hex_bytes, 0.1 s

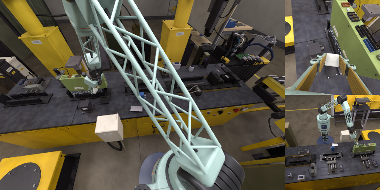R -459 694 621, -44 87 22, 31 -8 95, 55. Camera 898, 0 78 62, 100 0 0

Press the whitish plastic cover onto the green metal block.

89A7E47757807E58C4BE0
